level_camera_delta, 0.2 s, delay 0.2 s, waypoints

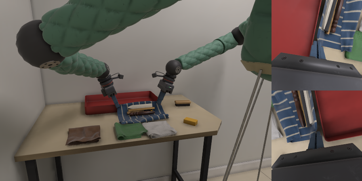R 132 365 1027, -37 93 -8, -23 -1 97, 3. L -103 365 979, 36 93 7, 24 -2 -97, 2. Base. Camera 417, 0 28 96, 100 0 0

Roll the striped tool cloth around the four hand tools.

R500498500500502500497 L500497500500501499498 B500500500
